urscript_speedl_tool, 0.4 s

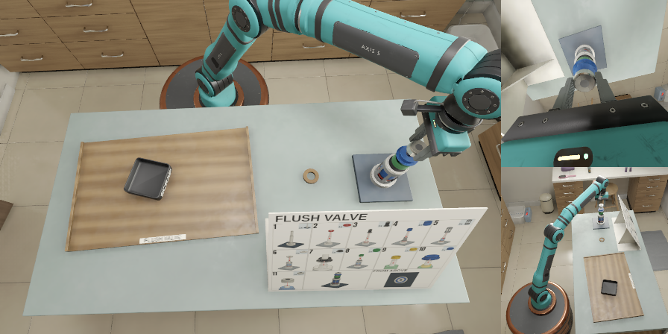R 366 591 277, 0 100 0, 2 0 100, 39. Base. Camera 1688, -3 93 37, 100 3 0

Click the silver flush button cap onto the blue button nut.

speedl(in_tool([0.001, 0.001, 0.030, 0.00, 0.00, 0.00]), a=5)
rq_move(191)
set_base([0.000, 0.000, 0.000])
